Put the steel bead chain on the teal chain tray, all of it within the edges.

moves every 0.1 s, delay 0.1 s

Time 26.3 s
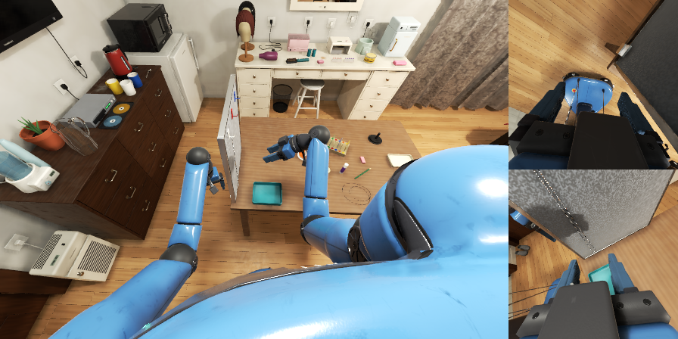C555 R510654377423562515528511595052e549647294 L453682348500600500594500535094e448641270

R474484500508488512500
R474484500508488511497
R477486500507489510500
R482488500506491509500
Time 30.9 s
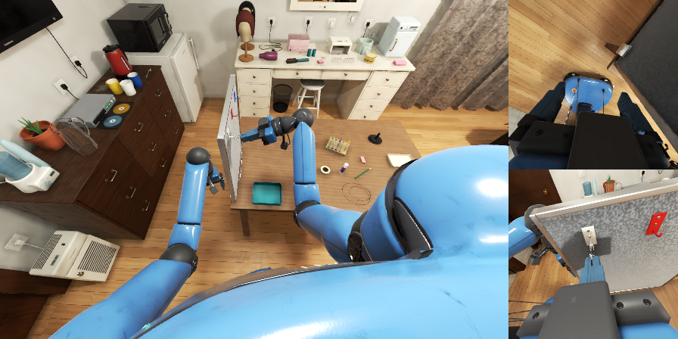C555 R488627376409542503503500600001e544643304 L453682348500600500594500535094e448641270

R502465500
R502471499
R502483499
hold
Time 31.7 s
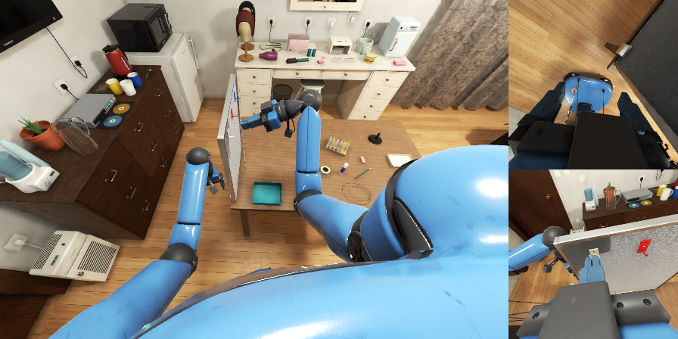C555 R489613376409542503503500600001e545638312 L453682348500600500594500535094e448641270

hold
hold
hold
hold
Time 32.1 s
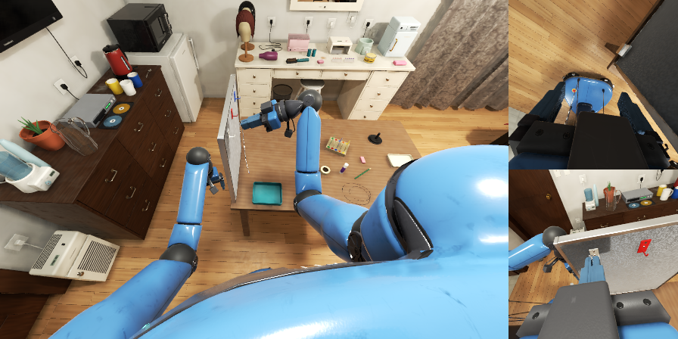C555 R489613376409542503503500600001e545638312 L453682348500600500594500535094e448641270

hold
hold
hold
hold
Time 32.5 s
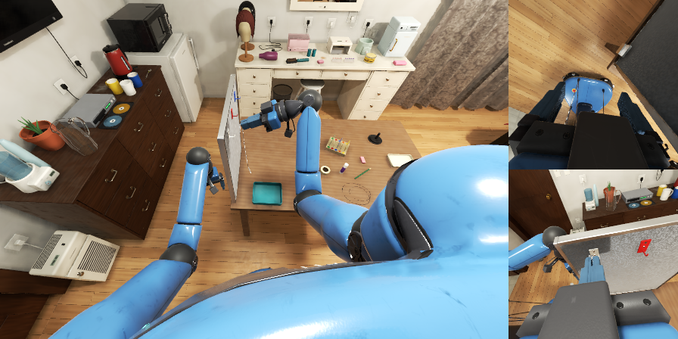C555 R489613376409542503503500600001e545638312 L453682348500600500594500535094e448641270

hold
hold
hold
hold
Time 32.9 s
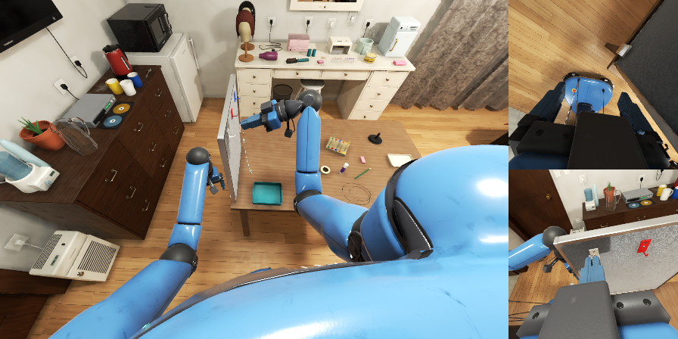C555 R489613376409542503503500600001e545638312 L453682348500600500594500535094e448641270

hold
hold
hold
hold
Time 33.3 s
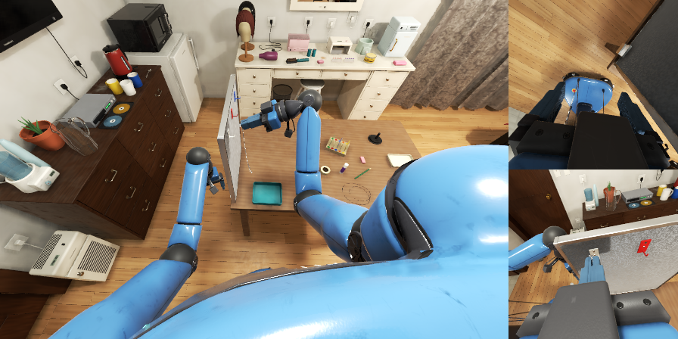C555 R489613376409542503503500600001e545638312 L453682348500600500594500535094e448641270

hold
hold
hold
hold
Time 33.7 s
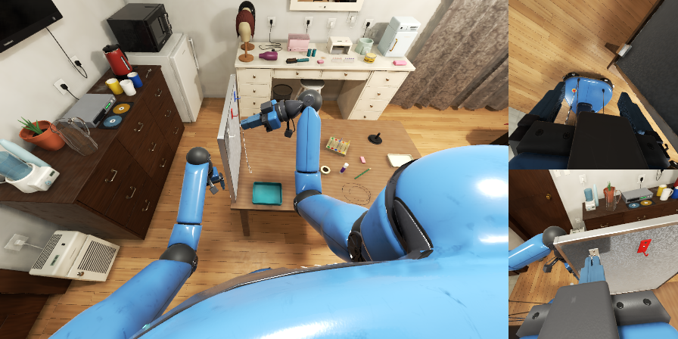C555 R489613376409542503503500600001e545638312 L453682348500600500594500535094e448641270

hold
hold
hold
hold
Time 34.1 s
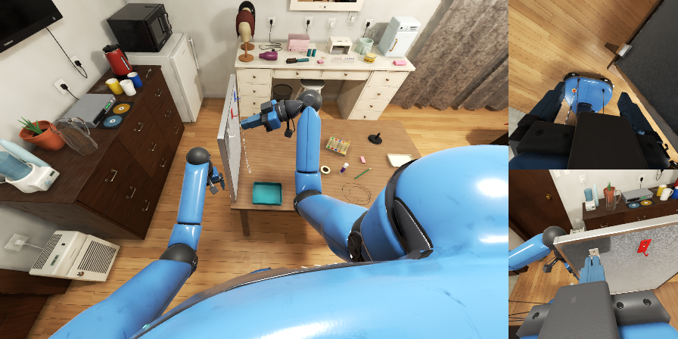C555 R489613376409542503503500600001e545638312 L453682348500600500594500535094e448641270

hold
hold
hold
hold
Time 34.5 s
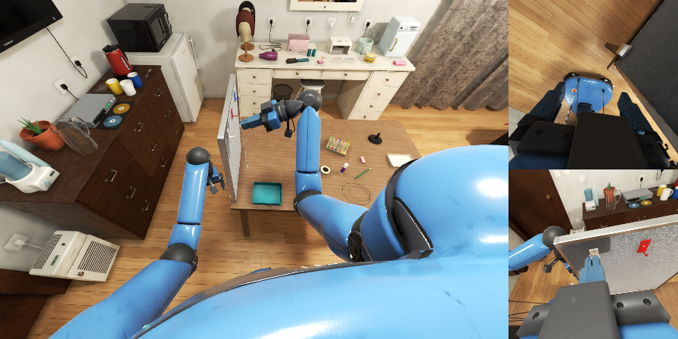C555 R489613376409542503503500600001e545638312 L453682348500600500594500535094e448641270

hold
hold
hold
hold
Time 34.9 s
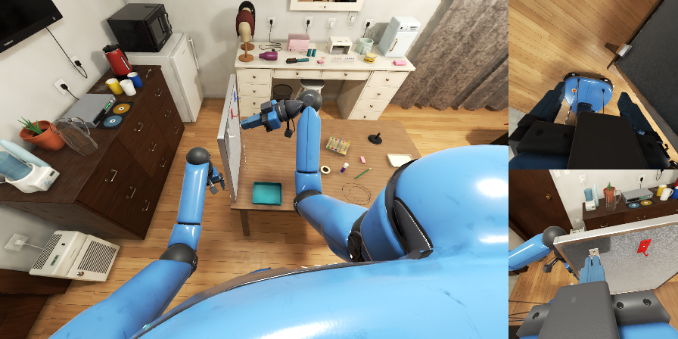C555 R489613376409542503503500600001e545638312 L453682348500600500594500535094e448641270

hold
hold
hold
hold
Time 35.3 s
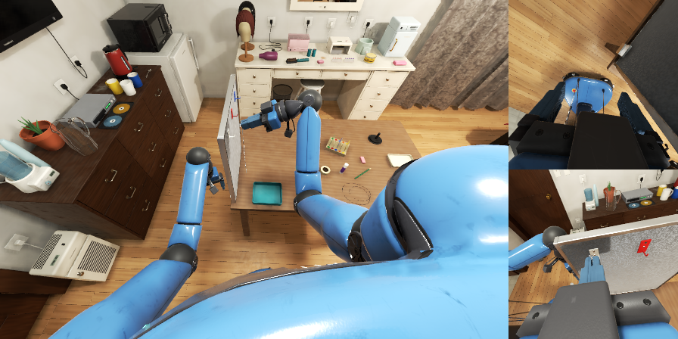C555 R489613376409542503503500600001e545638312 L453682348500600500594500535094e448641270

hold
hold
hold
R503504499500500499500
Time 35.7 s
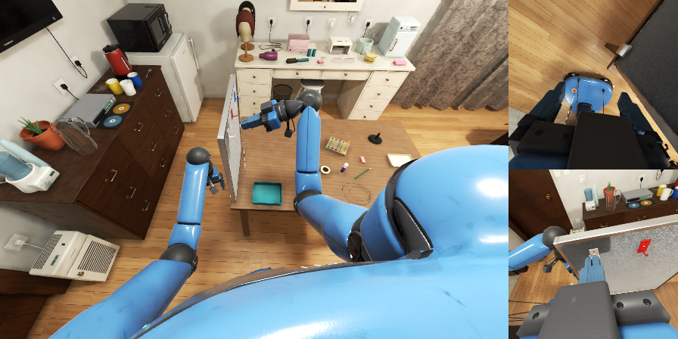C555 R489613376409542503503500600001e545638312 L453682348500600500594500535094e448641270

R507510498500500498500
R511517497500500498500
R515523497500500497500
R517526497500500496500
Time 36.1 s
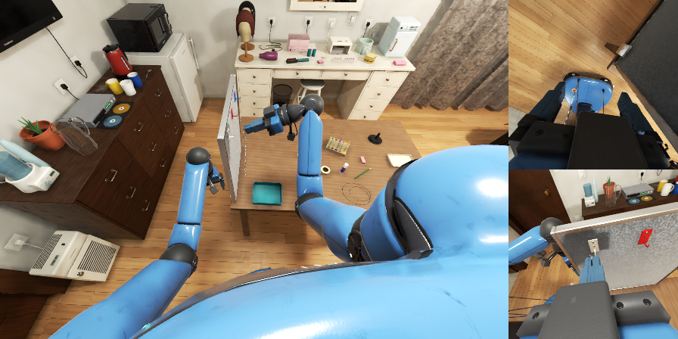C555 R493618375411545503503500600001e546640310 L453682348500600500594500535094e448641270

R518528496500500496500
R519528496500500495500
R519529496499500495500
R519529496499500496500
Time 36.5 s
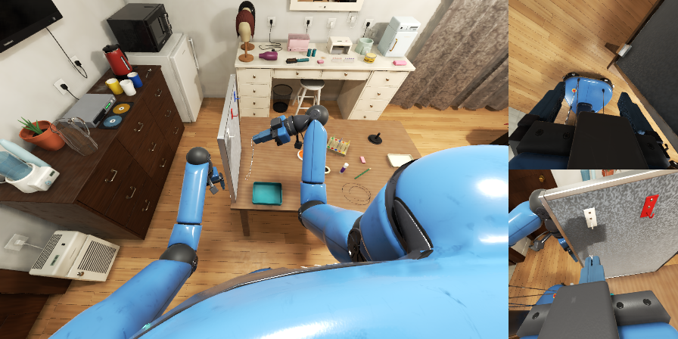C555 R501631374414551503504500600001e548643304 L453682348500600500594500535094e448641270

R518529495500500496500
R518528496500500495500
R518527496500500495500
R517525496500500496500
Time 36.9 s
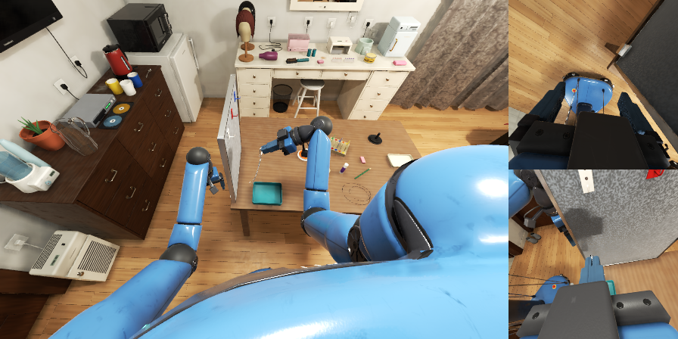C555 R510645372418557503504500600000e550646298 L453682348500600500594500535094e448641270

R515523497500500496500
R512518498500500495500
R509514498500500495500
R507512498500500496500
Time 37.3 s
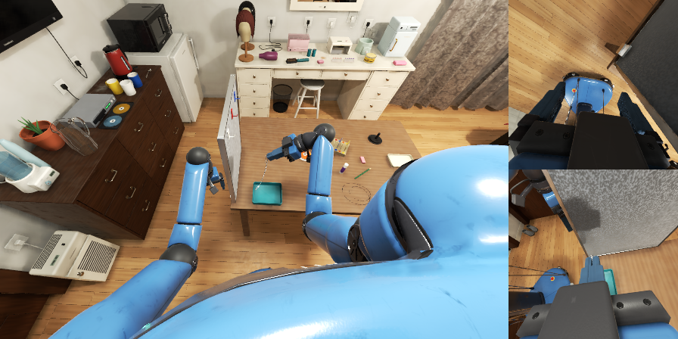C555 R516654371421562503503500600000e551647296 L453682348500600500594500535094e448641270

R506511498500500496500
R506512499500500495500
R505513499500500495500
R504518499499500495500
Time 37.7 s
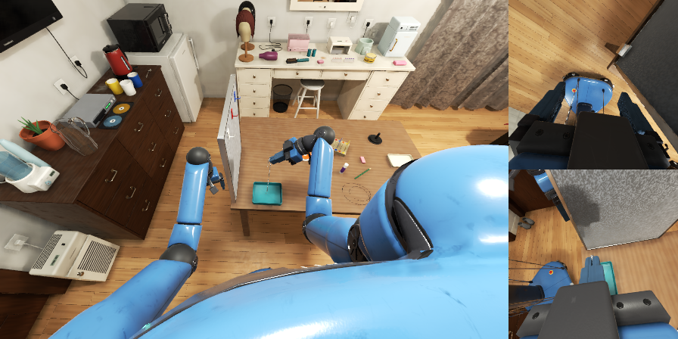C555 R518659370426567503503500600000e551647294 L453682348500600500594500535094e448641270

R504525499500500494500
R503533499500500492500
R501538499500500491500
R501541500500501491500
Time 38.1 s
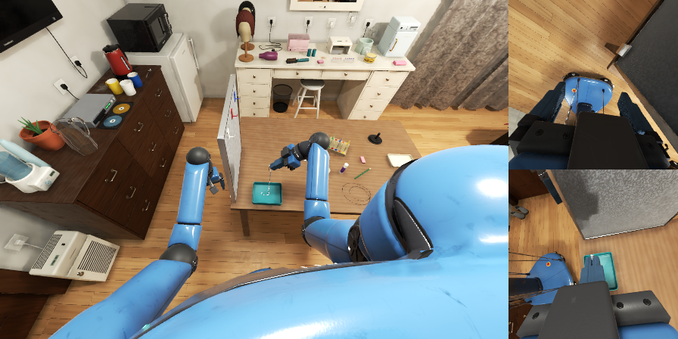C555 R520673370433575502503500600000e550648291 L453682348500600500594500535094e448641270

R501543500500501491500
R501544499500500490500
R501543500500500490500
R500543500500500491500
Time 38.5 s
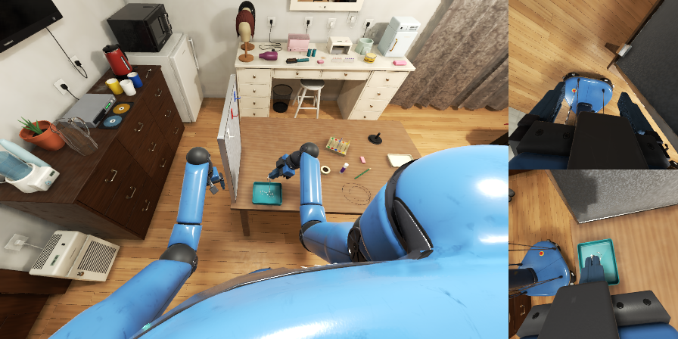C555 R520690370443582502503500600000e548649289 L453682348500600500594500535094e448641270

R500543500500500491500
R501543500500501490500
R501542500500501490500
R501539499500500491500
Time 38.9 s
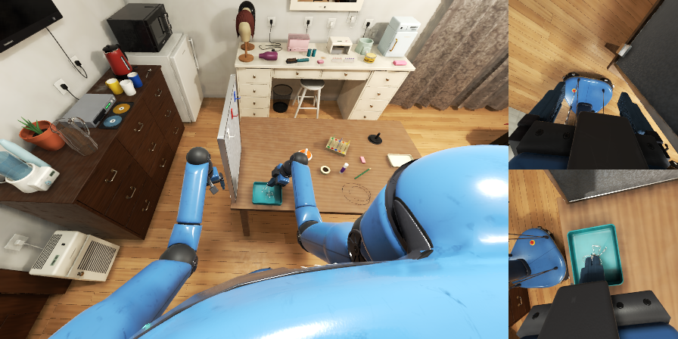C555 R520710370455589502504500600000e546649289 L453682348500600500594500535094e448641270

R501535499500500492500
R501528500500500494500
R500519500500500496500
R500509500
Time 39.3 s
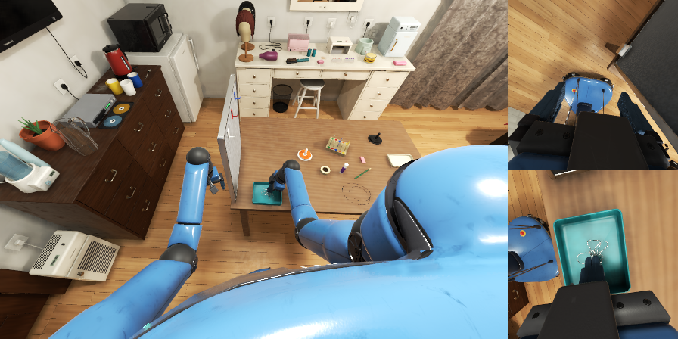C555 R520725370465594501504500600000e545648292 L453682348500600500594500535094e448641270

hold
hold
hold
hold
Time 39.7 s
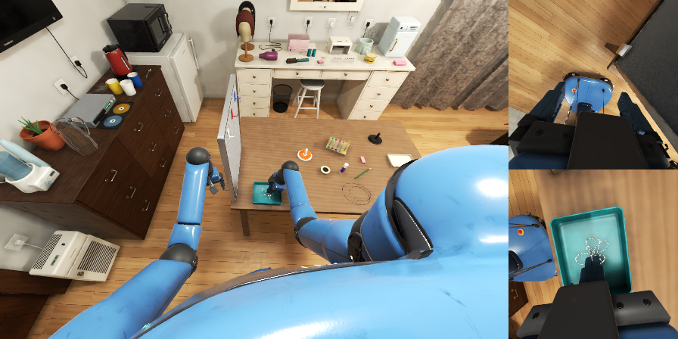C555 R520725370466594501504500600000e545648292 L453682348500600500594500535094e448641270

R500500500
hold
hold
hold
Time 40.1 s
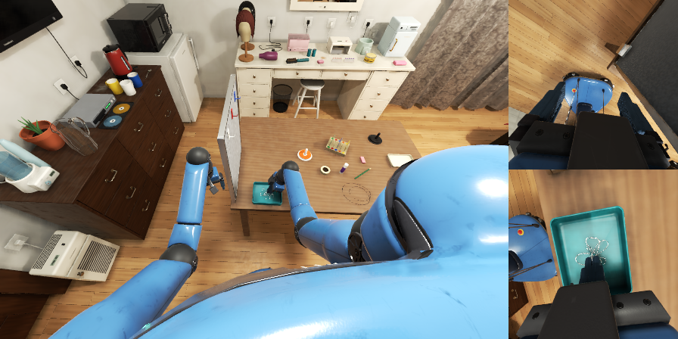C555 R520726370466594501504500600000e545648292 L453682348500600500594500535094e448641270

hold
hold
hold
hold
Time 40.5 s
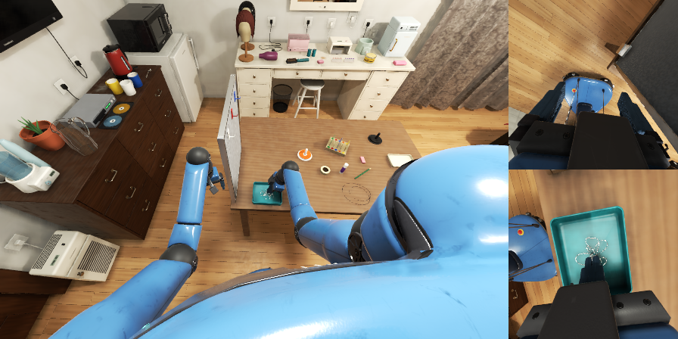C555 R520725370466594501504500600000e545648292 L453682348500600500594500535094e448641270

R500506500
R500511500500500500535
R500508499
hold
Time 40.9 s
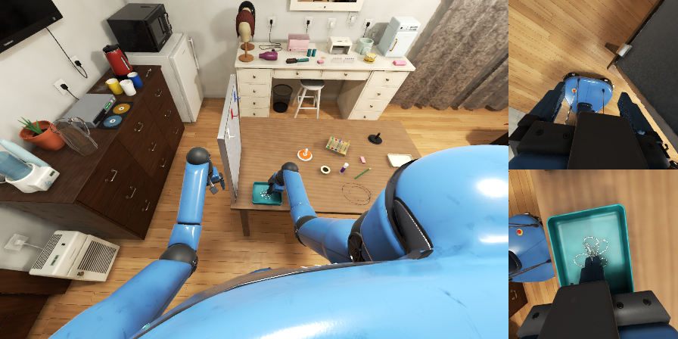C555 R520728370466594501504500600000e545648293 L453682348500600500594500535094e448641270

hold
hold
hold
R501498500500500500511
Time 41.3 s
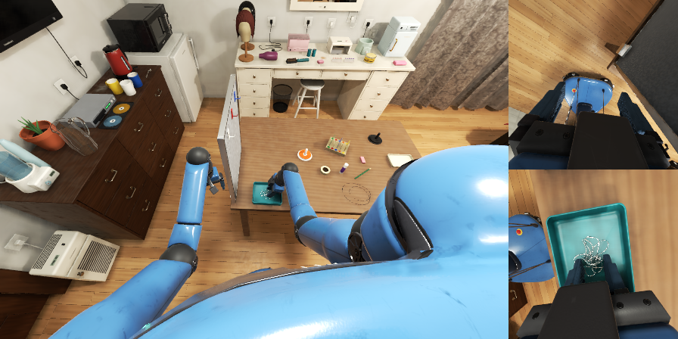C555 R520729370466594501504500600035e545648293 L453682348500600500594500535094e448641270

R505487500
R509473500500500500518
R513460499
R516453499500500500522 L500499499
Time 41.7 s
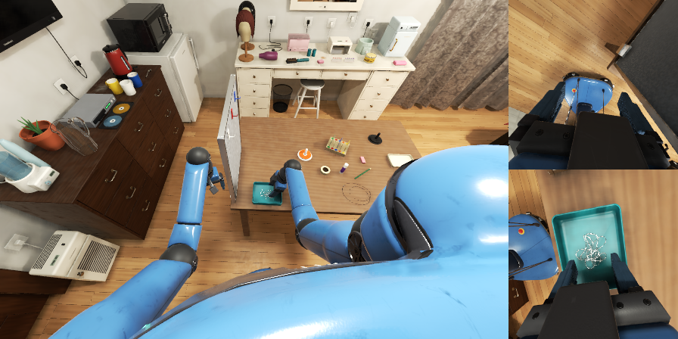C555 R523720370466594501504500600065e545649291 L453682348500600500594500535094e448641270

R517450499
R517450499500500500515
R515457499
R511468500499500500500
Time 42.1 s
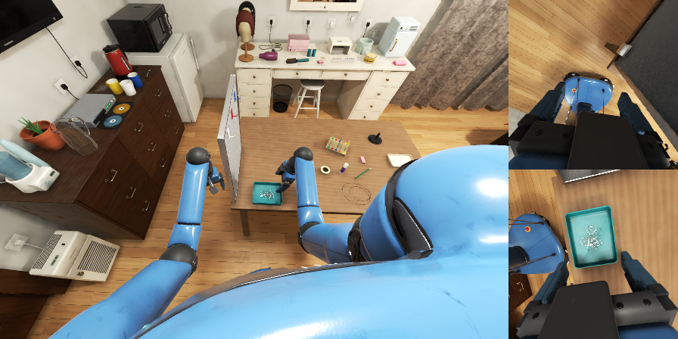C555 R531699370466594502504499600094e547650288 L453682348500600500594500535094e448641270

R506482500
hold
R500499500
hold
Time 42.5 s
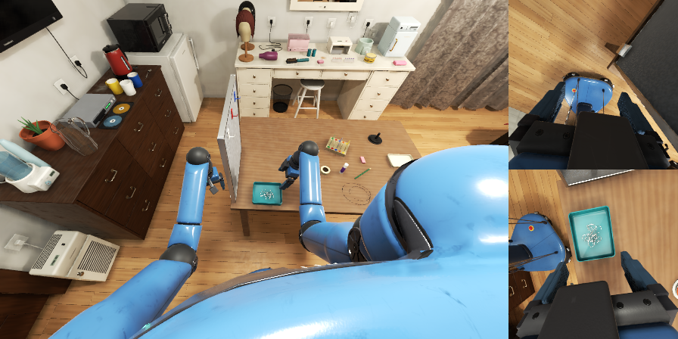C555 R533692369466594501504500600094e548649289 L453682348500600500594500535094e448641270

hold
hold
hold
hold
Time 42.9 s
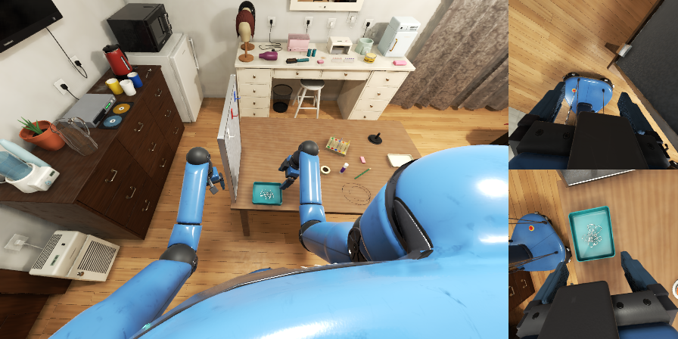C555 R533692369466594501504500600094e548649290 L453682348500600500594500535094e448641270

hold
hold
hold
hold
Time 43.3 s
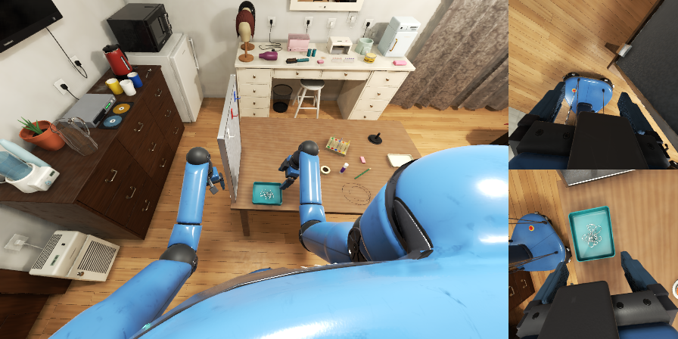C555 R533692369466594501504500600094e548649290 L453682348500600500594500535094e448641270

done
